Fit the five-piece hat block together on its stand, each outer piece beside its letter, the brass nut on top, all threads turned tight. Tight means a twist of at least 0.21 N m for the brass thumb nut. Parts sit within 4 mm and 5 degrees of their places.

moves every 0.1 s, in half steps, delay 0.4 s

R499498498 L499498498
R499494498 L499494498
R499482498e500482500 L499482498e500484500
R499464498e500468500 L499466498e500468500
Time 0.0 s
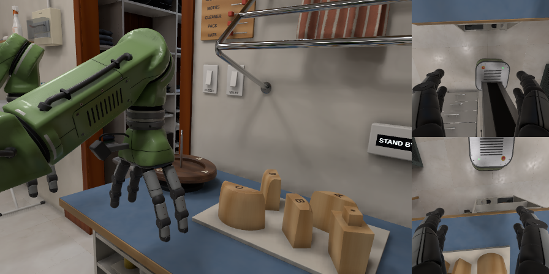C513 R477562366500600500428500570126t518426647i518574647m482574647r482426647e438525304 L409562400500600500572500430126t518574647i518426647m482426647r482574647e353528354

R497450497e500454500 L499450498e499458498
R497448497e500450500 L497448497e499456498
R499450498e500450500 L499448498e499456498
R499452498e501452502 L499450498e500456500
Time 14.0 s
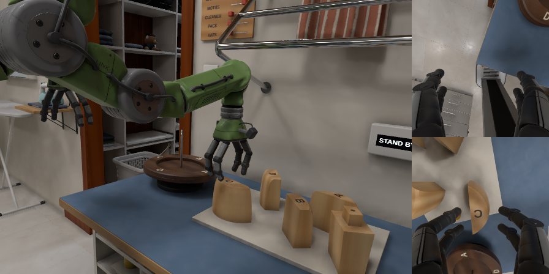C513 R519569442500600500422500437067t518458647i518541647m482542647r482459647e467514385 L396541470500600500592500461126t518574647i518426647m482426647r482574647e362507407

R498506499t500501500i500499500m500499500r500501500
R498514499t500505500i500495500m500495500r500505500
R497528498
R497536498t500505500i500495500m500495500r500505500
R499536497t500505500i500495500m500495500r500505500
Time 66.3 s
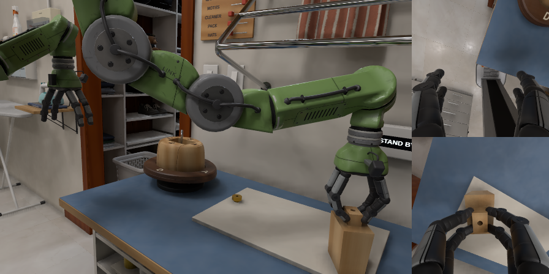C513 R579569390500600500401500515019t518482645i518517646m482517646r482482646e503515379 L397541470500600500592500461126t518574647i518426647m482426647r482574647e362507407

R414468558500486500500
R408480564501484503500
R407484566501482503500
R409488567499482502500
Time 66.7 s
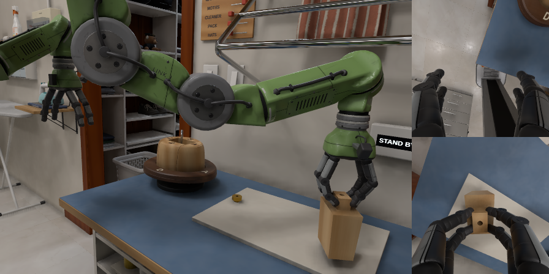C513 R571562396501600500400501509019t518482645i518517646m482517646r482482646e496515381 L396541470500600500592500461126t518574647i518426647m482426647r482574647e362507407

R408492567499482502500
R409492567501482503500
R407492566502484501500
R407492568502484501500
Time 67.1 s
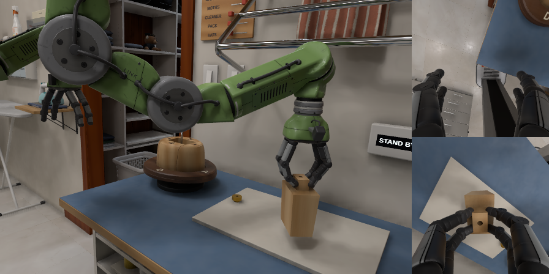C513 R552559410501600500400501497019t518482645i518517646m482517646r482482646e482517383 L396541470500600500592500461126t518574647i518426647m482426647r482574647e362507407

R407494568501482503500e460492500 Le500502500
R409492567501482503500
R407492566501482503500
R408488564502482501500
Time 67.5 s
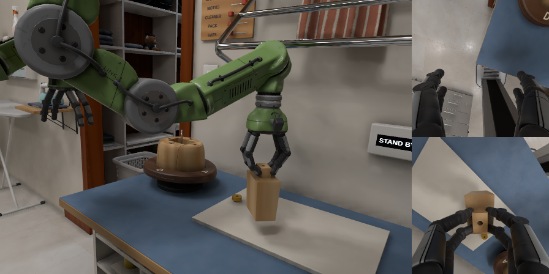C513 R533558424501600500401501485019t518482645i518517646m482517646r482482646e471518383 L396541470500600500592500461126t518574647i518426647m482426647r482574647e362507407

R408482564502480501500
R407478561502480501500
R409472562502480501500
R417462565501480503500
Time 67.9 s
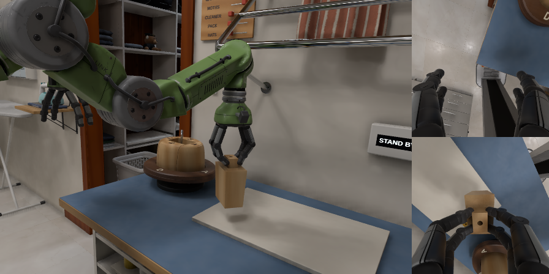C513 R512556439501600499404501471019t518482645i518517646m482517646r482482646e465517384 L396541470500600500592500461126t518574647i518426647m482426647r482574647e362507407

R428450570501478503500
R442438574502476501500
R457430577502478501500
R470422576502480501500
